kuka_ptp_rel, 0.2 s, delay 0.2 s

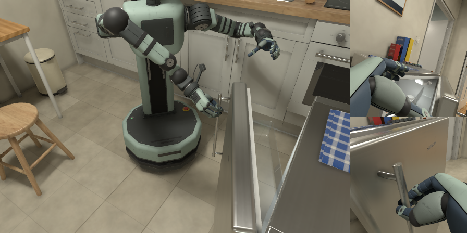R joints 116 -5 46 97 13 37 39, 551 158 743, 19 81 -55, 97 -23 0, 1, tips 13 32 103, 17 43 104, 4 48 106, -10 47 102. L joints 137 128 59 129 23 -11 -42, 425 358 882, 56 -80 -22, -80 -46 -40, 81, tips 13 10 103, 18 -89 104, 3 -89 105, -11 -90 102. Torso joints 491. Camera 1231 -147 1337, -75 15 -65, 21 98 -3

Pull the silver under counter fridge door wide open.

R: PTP_REL {A1 2.58, A2 6.04, A3 -4.18, A4 7.20, A5 -4.23, A6 2.38, A7 -3.06}
R: GRIP(0.0)
R: SET_thumb({thumb_x 0.0, thumb_y -0.9, thumb_z 0.6})
R: SET_index({index_x 0.2, index_y 1.4, index_z 0.5})
R: SET_middle({middle_x 0.0, middle_y 0.6, middle_z 1.1})
